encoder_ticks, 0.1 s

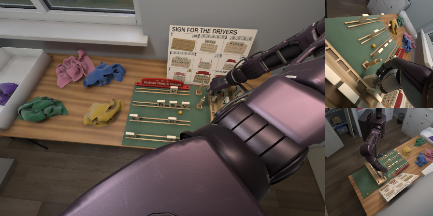R joints -11 112 -54 111 7 12 39, 256 -438 118, 2 -28 -96, 55 80 -22, 8, tips 13 30 104, 19 51 103, 3 51 101, -8 34 55, -18 33 50. Torso joints 735. Base. Head -32 64. Camera 103 -36 655, 37 -23 -90, -53 -85 0
1923,3318,1433,3310,2123,2185,2494,8,13,30,104,19,51,103,3,51,101,-8,34,55,-18,33,50,735,0,0,2048,1684,2775

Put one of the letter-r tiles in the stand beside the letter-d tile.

1842,3307,1504,3295,2120,2155,2536,0,12,38,102,19,49,102,3,48,100,-8,34,55,-17,33,49,735,0,0,2048,1684,2775
